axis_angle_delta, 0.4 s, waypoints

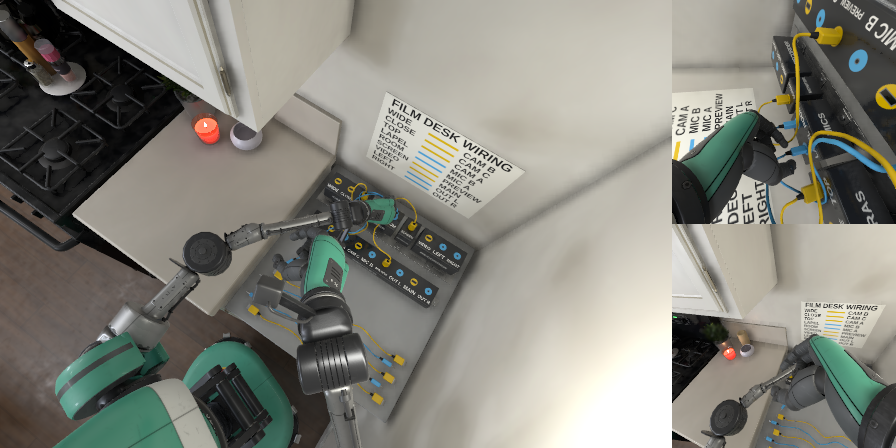R 474 120 509, -20 64 -74, 95 30 0, 16, tips 15 25 124, 15 69 125, 6 43 74, -10 40 66, -22 39 59. L 836 165 103, 62 41 -67, -55 84 0, 11, tips 15 -29 124, 15 -65 125, 7 -44 74, -10 -40 66, -21 -39 59. Base. Camera 400 -21 1028, 29 23 -93, 77 -63 8

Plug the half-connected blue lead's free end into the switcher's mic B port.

right position: 0.0 0.0 0.0; gripper: 1.6; thumb: 0.0 0.0 0.0; index: 0.0 0.0 0.0; middle: 0.0 0.0 0.0; ring: 0.0 0.0 0.0; little: 0.0 0.0 0.0
left position: -7.1 -3.6 4.8; rotation: 0.59 0.79 -0.17 0.4; gripper: 1.0; thumb: 0.0 -0.1 0.0; index: 0.0 0.0 0.0; middle: 0.0 0.0 0.0; ring: 0.0 0.0 -0.1; little: 0.0 0.0 0.0
base: 0.0 0.0 0.0
